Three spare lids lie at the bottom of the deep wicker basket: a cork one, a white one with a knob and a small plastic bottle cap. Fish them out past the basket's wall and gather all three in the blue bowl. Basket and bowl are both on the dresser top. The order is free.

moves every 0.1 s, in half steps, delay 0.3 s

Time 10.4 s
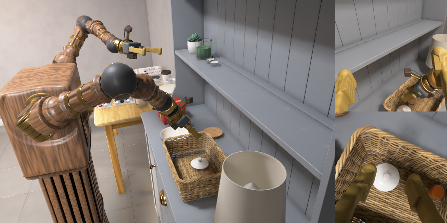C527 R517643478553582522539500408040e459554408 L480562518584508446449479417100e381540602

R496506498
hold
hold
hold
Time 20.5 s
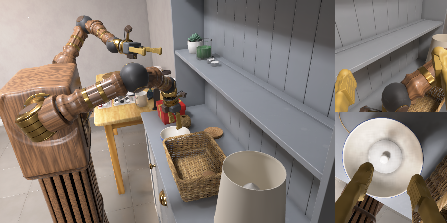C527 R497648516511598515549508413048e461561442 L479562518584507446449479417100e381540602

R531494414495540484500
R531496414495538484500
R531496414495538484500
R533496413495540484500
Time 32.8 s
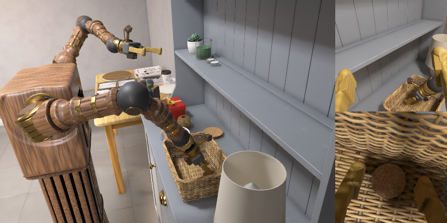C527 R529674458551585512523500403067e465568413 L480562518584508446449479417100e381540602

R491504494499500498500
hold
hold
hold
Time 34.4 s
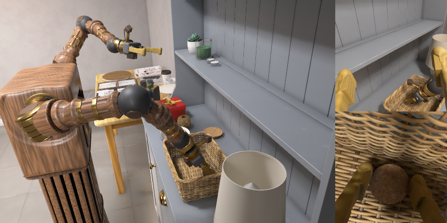C527 R528670458552584513524500403050e464565412 L480562518584508446449479417100e381540602

R459392525500494500500
R454416559500488500500
R454446592500482497500
R456474612500478497500
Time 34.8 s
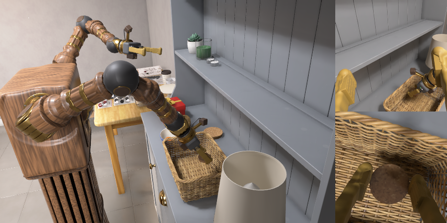C527 R524652459552584513525500403050e458551411 L480562518584507446449479417100e381540602

R458492621502476496500
R459500623502474496500
R458502624504474495500e517528590
R458500624504474495500e513530590
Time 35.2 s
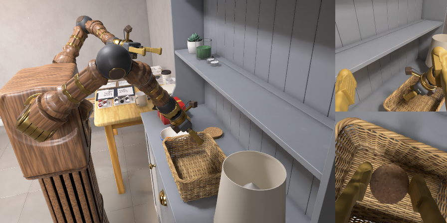C527 R518642475552583519535500406050e454542417 L480562518584507446449479417100e381540602

R458500624504474495500
R458502624502474496500
R460508620502476496500
R458520618502476496500
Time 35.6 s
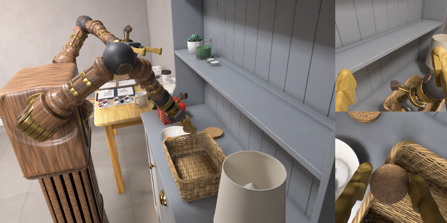C527 R511642498550581529550500413050e455543431 L480562518584507446449479417100e381540602

R462540600504478495500
R471562574503484498500
R481572542503490498500
R488566517
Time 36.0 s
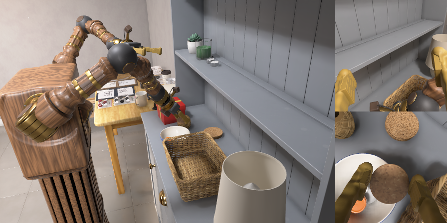C527 R504645523547580538564499423050e455549448 L479562518584507446449479417100e381540602

R493548500
R494526495
hold
hold
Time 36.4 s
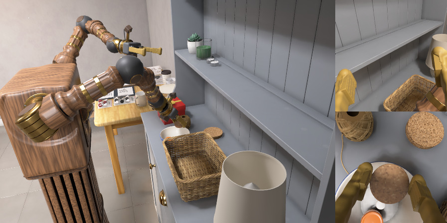C527 R502656529546579541567500426050e458560452 L480562518584508446449479417100e381540602

hold
R494526492
R493548490498500501500
R494560492
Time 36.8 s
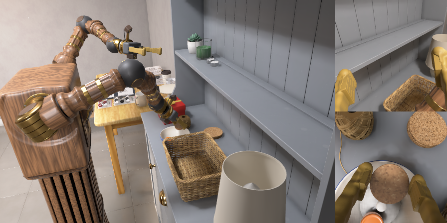C527 R503657529546579542567500426050e459561452 L480562518584507446449479417100e381540602

R494556492
R492544493
R492532493
R492518493
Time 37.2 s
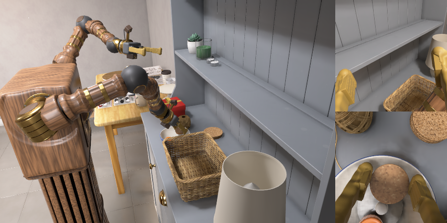C527 R503666529545579541567500426050e461569453 L480562518584508446449479417100e381540602

hold
hold
hold
R492502493498500501510
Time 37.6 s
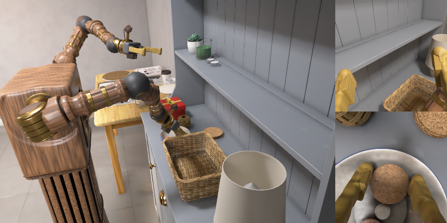C527 R503670529545579541567500426050e462572452 L480562518584508446449479417100e381540602

R494502495498500501507
R494502495
hold
R491488492e493498518
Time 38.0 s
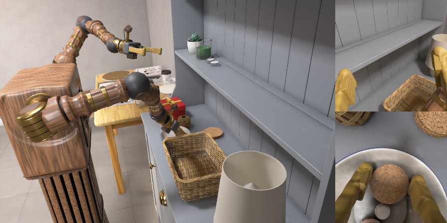C527 R503670529545579541567500426056e462572452 L480562518584507446449479417100e381540602

R488462491
R483432488499502498503
R480408483
R472396476498500501500
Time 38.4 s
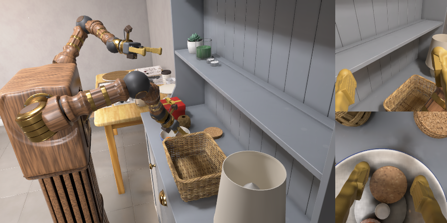C527 R503669529545579541567500426057e461572453 L480562518584508446449479417100e381540602

R461394467496500505500
R445404453495500506500
R431418441493500508500
R425434436492500509530e461428471
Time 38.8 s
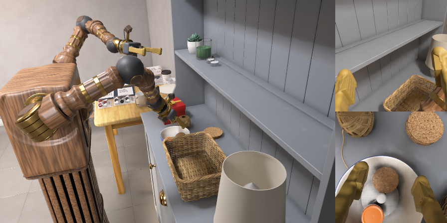C527 R499649526545579541567500426060e456553449 L480562518584507446449479417100e381540602

R427446439492502509500
R438458447493502508500
R449470458494500505500
R466482471495500504500
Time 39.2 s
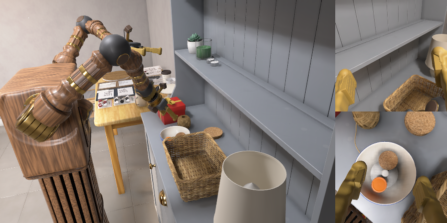C527 R488636516542582538567500426081e448536442 L480562518584507446449479417100e381540602

hold
R488500494
R492504496498500501500
hold
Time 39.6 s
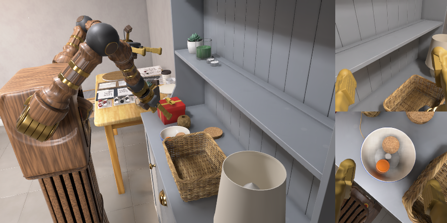C527 R482631511540584536567500426090e444531438 L479562518584507446449479417100e381540602

R493502498
hold
hold
hold
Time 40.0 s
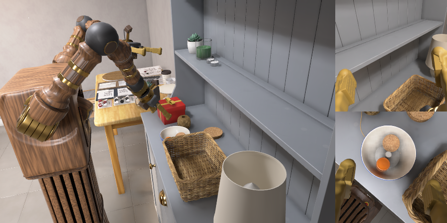C527 R482631510540585535567500426090e443530438 L480562518584507446449479417100e381540602

hold
hold
hold
hold
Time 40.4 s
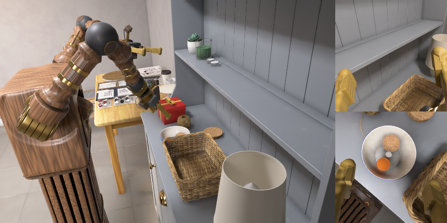C527 R482631510540585535567500426090e443530438 L480562518584507446449479417100e381540602

hold
hold
hold
hold
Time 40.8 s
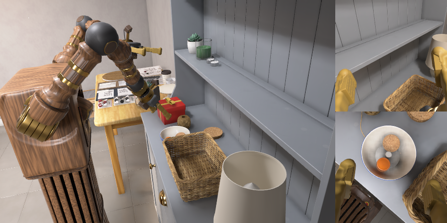C527 R482631510540585535567500426090e443530438 L480562518584507446449479417100e381540602

hold
hold
hold
hold
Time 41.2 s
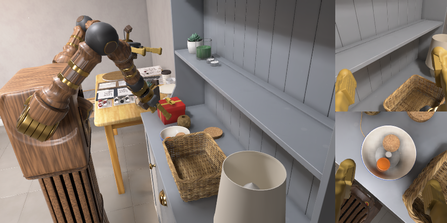C527 R482631510540585535567500426090e443530438 L480562518584507446449479417100e381540602

done
